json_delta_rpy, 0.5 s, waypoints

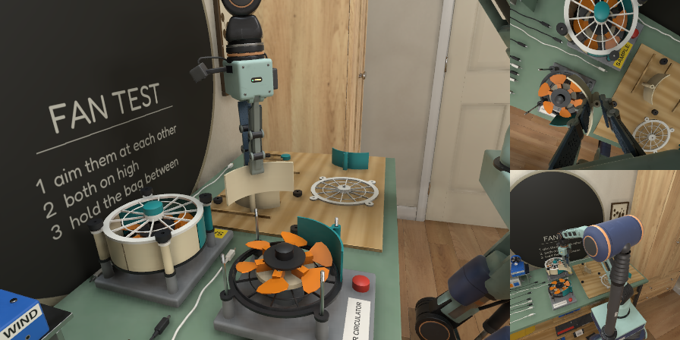R 544 196 234, 0 -1 -100, 64 -76 1, 23. Base. Camera 321 748 442, 35 -87 -36, -94 -35 -6

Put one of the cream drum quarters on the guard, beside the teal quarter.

{"arm": {"position": {"x": -9.1, "y": 21.7, "z": -17.6}, "rotation": {"roll": 0.1, "pitch": 0.3, "yaw": 5.4}, "grip": 0.00}}
